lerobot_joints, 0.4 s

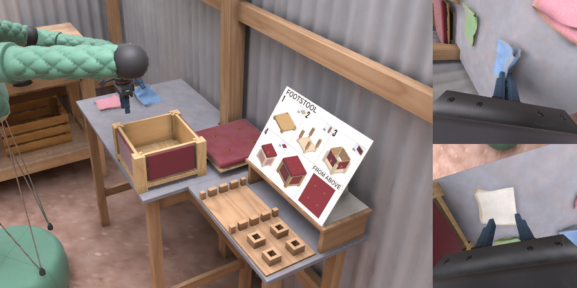R joints 98 41 -117 122 -97 68 82, 623 -122 116, 0 -1 -100, 2 100 -1, 43. L joints 52 49 -65 98 -88 49 51, 811 161 58, 20 -68 -71, -21 68 -71, 3. Torso joints 725. Base. Camera 43 -1941 1103, 42 74 -53, 87 -49 1
{"right_j1.pos": 98.3, "right_j2.pos": 40.8, "right_j3.pos": -117.4, "right_j4.pos": 121.6, "right_j5.pos": -97.1, "right_j6.pos": 68.3, "right_j7.pos": 81.9, "right_grip.pos": 39, "left_j1.pos": 51.7, "left_j2.pos": 48.6, "left_j3.pos": -65.5, "left_j4.pos": 97.8, "left_j5.pos": -88.5, "left_j6.pos": 49.4, "left_j7.pos": 50.9, "left_grip.pos": 3, "t1.pos": 724.9, "forward.pos": 0.0, "left.pos": 0.0, "turn_left.pos": 0.0}

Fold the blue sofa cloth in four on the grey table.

{"right_j1.pos": 98.3, "right_j2.pos": 40.8, "right_j3.pos": -117.4, "right_j4.pos": 121.6, "right_j5.pos": -97.1, "right_j6.pos": 68.3, "right_j7.pos": 81.9, "right_grip.pos": 39, "left_j1.pos": 49.5, "left_j2.pos": 49.9, "left_j3.pos": -65.1, "left_j4.pos": 97.1, "left_j5.pos": -87.0, "left_j6.pos": 48.3, "left_j7.pos": 47.3, "left_grip.pos": 5, "t1.pos": 724.9, "forward.pos": -0.2, "left.pos": 0.0, "turn_left.pos": 0.0}
